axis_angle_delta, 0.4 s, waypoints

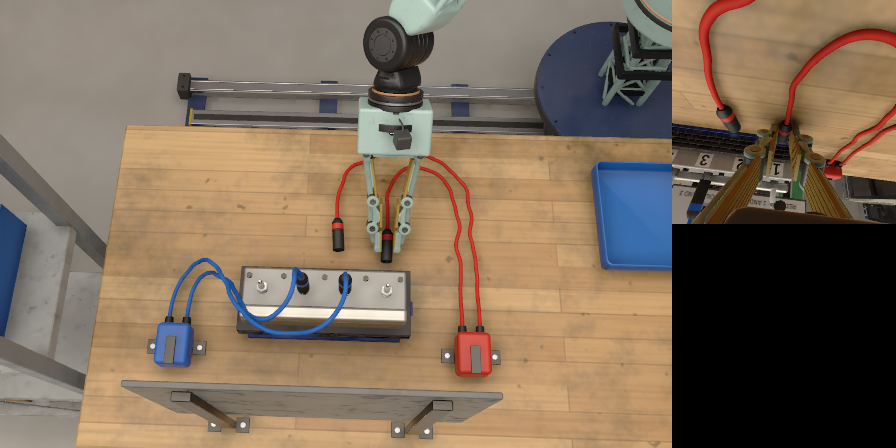R 724 -734 28, 71 -1 -71, 1 100 0, 20. Camera 1144 -806 1184, -36 -2 -93, -3 100 -1

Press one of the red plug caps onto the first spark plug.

position: -0.8 0.0 6.6; rotation: -0.70 0.12 0.71 26.1; gripper: 0.0
